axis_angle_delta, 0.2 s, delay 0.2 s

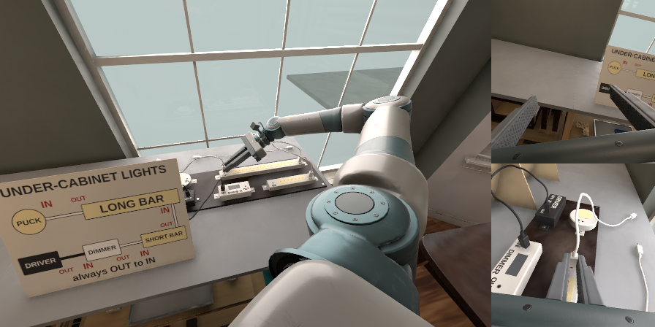R 528 -449 61, 43 72 -55, 86 -51 0, 13. L 460 471 275, 76 -55 -35, -45 -83 32, 128. Base. Head -50 41. Camera 106 -65 569, 48 -58 -65, -77 -64 0

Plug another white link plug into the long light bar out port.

right position: 0.0 0.1 -2.2; rotation: -0.75 0.62 -0.23 0.3; gripper: 0.0
left position: 0.0 0.0 0.0
base: 0.0 0.0 0.0
